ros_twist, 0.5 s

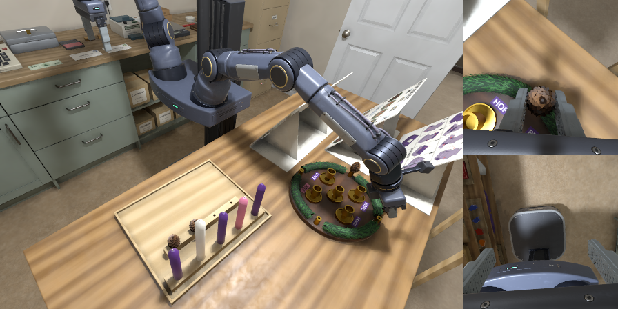R 372 -57 336, 0 0 -100, 0 -100 0, 110. L 48 910 105, -33 42 -85, 79 61 0, 31. Base. Camera 667 812 643, -55 -46 -69, -70 71 9

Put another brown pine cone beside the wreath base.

right_twist: {linear: {x: 0.001, y: 0.000, z: 0.000}, angular: {x: 0.00, y: 0.00, z: 0.00}}
right_gripper: {position: 0.110}
left_twist: {linear: {x: -0.001, y: 0.000, z: -0.004}, angular: {x: 0.00, y: 0.00, z: 0.00}}
left_gripper: {position: 0.000}
cmd_vel: {linear: {x: 0.000, y: 0.000}, angular: {z: 0.000}}
